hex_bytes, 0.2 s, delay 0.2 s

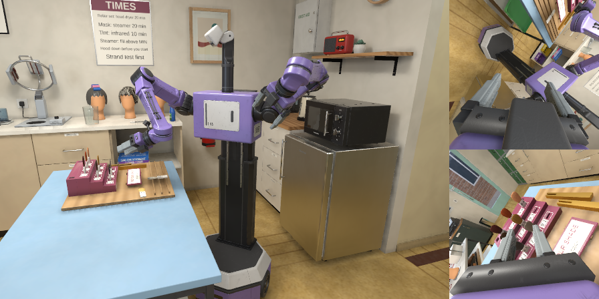R -449 356 1226, -89 43 12, 35 50 79, 37. L 147 160 1017, -36 72 59, -57 -67 47, 94. Base. Camera 516, 0 27 96, 100 -1 0

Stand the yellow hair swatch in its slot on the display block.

67782678764A5F492F9BB800800800800800800000800800800
